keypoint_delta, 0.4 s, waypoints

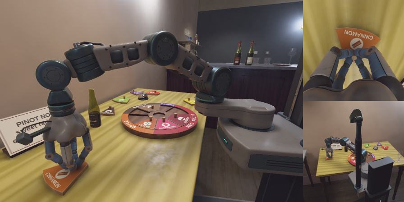R -235 310 365, 0 100 0, -35 0 94, 11, tips 0 -14 158, 16 0 158, 0 17 158, -14 0 158. Base. Camera 342, 0 31 95, 100 0 0

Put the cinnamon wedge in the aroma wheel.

R507451513496500510505500489t500517492i477500487m500476487r520500487 B500500500
